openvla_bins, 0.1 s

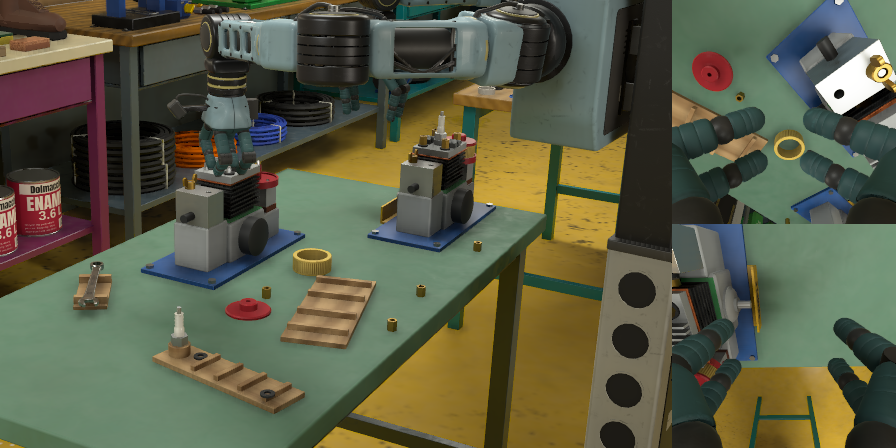R 71 -220 2034, -3 94 33, -89 -18 43, 75, tips 19 -45 131, 19 46 131, -19 46 131, -19 -45 131. L -172 -74 1670, -4 94 33, -37 -32 87, 23, tips 19 20 109, 19 -20 109, -19 -20 109, -19 20 109. Base. Camera 648, 3 -95 -32

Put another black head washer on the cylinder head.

128 128 128 128 128 128 169 128 128 128 128 128 128 128 128 128 128 128 128 129 136 108 128 142 133 54 128 128 128 128 128 128 128 128 128 128 128 128 128 128 128
